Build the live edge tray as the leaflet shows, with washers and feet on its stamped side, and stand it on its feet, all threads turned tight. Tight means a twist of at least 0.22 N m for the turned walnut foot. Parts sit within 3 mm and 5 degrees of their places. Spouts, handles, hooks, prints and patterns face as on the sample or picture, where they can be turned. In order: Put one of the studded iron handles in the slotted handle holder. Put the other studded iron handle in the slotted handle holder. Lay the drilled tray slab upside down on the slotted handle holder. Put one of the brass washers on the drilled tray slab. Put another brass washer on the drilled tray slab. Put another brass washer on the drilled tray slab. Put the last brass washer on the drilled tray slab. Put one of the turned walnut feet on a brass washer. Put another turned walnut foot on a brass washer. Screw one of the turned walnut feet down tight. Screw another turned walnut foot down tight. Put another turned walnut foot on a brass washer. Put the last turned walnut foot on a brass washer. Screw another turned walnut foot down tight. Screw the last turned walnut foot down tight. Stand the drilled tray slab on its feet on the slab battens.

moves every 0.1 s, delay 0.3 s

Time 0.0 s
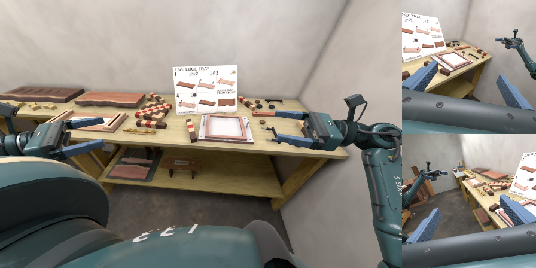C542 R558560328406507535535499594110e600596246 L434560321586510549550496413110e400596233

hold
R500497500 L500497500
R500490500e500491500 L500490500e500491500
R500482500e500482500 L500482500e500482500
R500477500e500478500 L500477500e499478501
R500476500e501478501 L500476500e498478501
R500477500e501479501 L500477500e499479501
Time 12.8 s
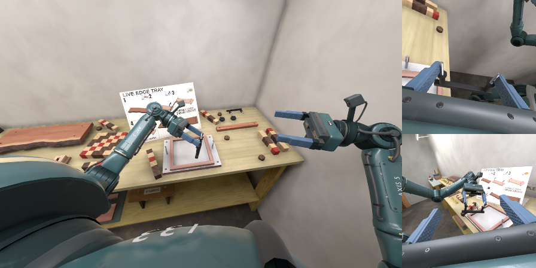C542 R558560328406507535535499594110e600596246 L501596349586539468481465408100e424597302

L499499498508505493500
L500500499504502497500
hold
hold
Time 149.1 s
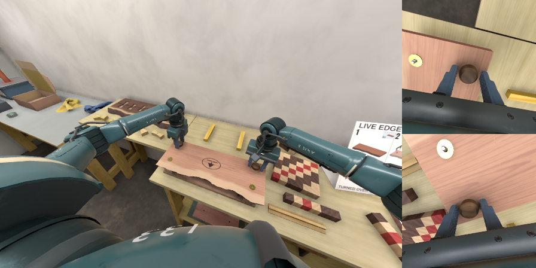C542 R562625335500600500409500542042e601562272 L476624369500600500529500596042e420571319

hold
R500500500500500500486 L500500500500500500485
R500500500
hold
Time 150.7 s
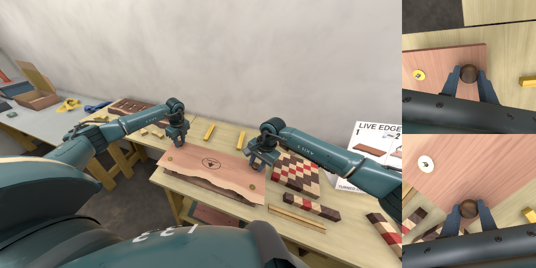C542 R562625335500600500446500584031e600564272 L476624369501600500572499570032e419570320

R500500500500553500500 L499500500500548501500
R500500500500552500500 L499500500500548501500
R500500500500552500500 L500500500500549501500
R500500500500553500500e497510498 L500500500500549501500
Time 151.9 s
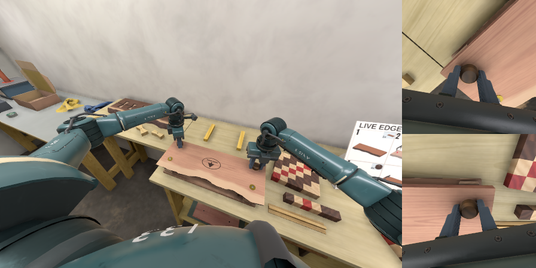C542 R562625335500600500597500476031e598573270 L476624369500600500512500401032e418564321

R500500500500519500500 L500500500500519500500
R500500500500508500500
hold
hold
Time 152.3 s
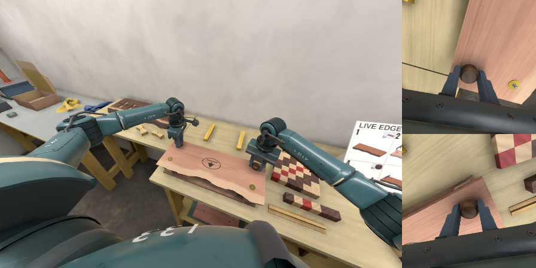C542 R562625335500600500576500435032e597574269 L476624369500600500467500406032e418563322

L500500499500509500500
L500500499500517500500
L500500499499519500500
L500500500499518500500
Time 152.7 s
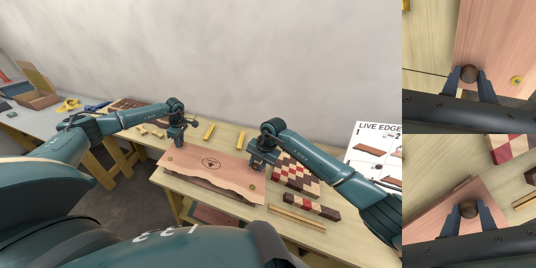C542 R562625335500600500572500430031e597575269 L476624369500600500461500408031e418563322

L500500500500512500500
hold
L500500499500502500500
hold
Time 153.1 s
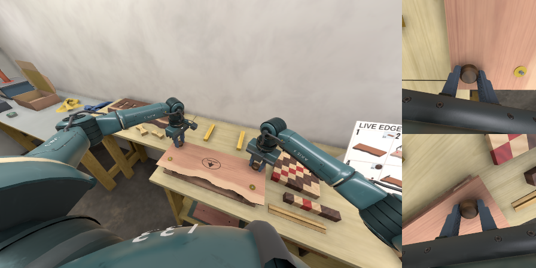C542 R562625335500600500572500430031e597575269 L476624369500600500440500420031e418563322

R500500500500501500519 L500500500500501500519
hold
hold
hold
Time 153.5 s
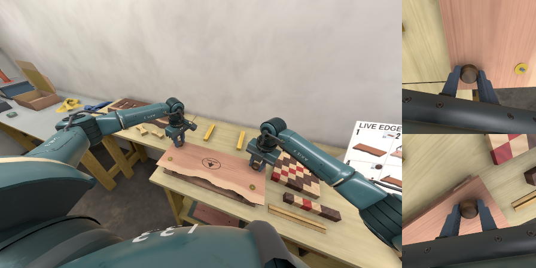C542 R562625335500600500572500430031e597575269 L476624369500600500437500422031e418562322

R500499500
R500496500 L500496500
R500491500 L500491500
R501484499501498500500 L500485500500499499500
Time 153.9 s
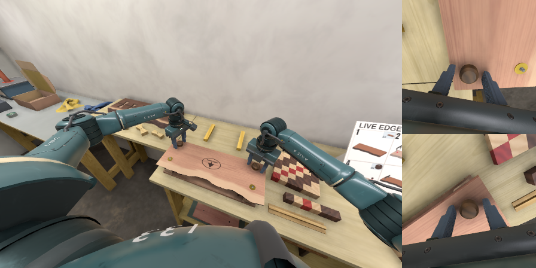C542 R562625335500600500571500430050e597575269 L476624369500600500437500423050e418562322

R502479498502495501500 L500479499501496498500
R507475494505490501500 L501475497502490495500
R513473489509485502500 L503474494503484491500
R521477482512480503500e535500467 L503477491504477486500
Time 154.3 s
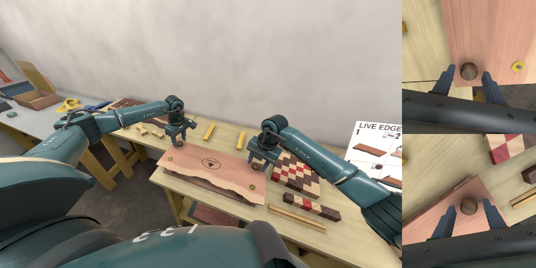C542 R562621335500600501572501431050e598573269 L476620369501600500437501422050e417561322

R527483476514477502500 L503482487503471483500
R533488470516476501500 L503487482502468479500
R536492466515477500500 L502492480501467477500
R538495464515478499500 L502495479498468476500
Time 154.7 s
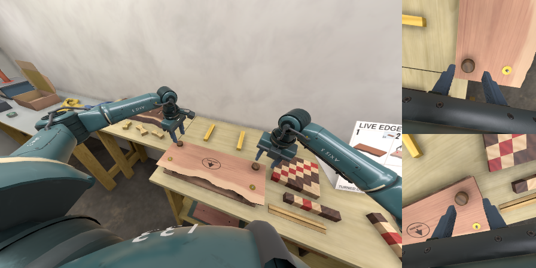C542 R568610330496599513585511449050e609571261 L477610367513599506458512410050e409558318

R538497464516479498500 L502496481496470476500
R537498465517478496500 L502497486496474478500
R535498468518478495500 L502498490496479481500
R529498475517480494500 L501499495496485486500
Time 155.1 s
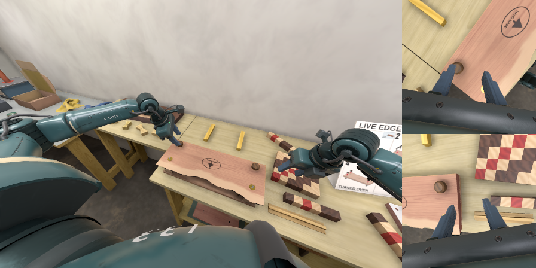C542 R583606316488593534597518485050e626569233 L478605358539590520511517402050e394556306

R522499481516482494500 L500500498497491491500
R514499488512486495500 L500501500499496496500
R508499494508491496500
R504500498504496498500
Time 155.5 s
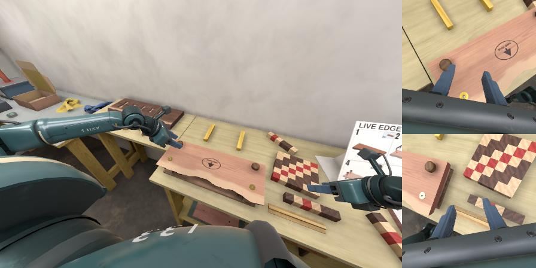C542 R598605302481583552597509521050e632558202 L479604354554578530545503411050e386551297

L500500500500500500500
hold
hold
hold
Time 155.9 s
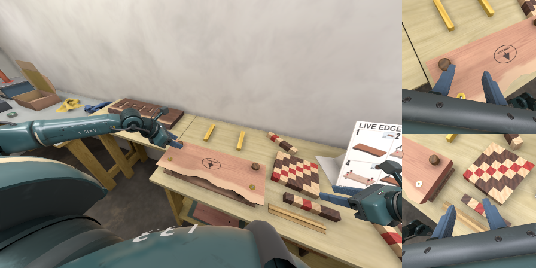C542 R602604298477577560593500536050e632551193 L479605353556577531548500412050e385550296

B501497498
B501493493
B502488488
R501500499 B503483484
B504478480
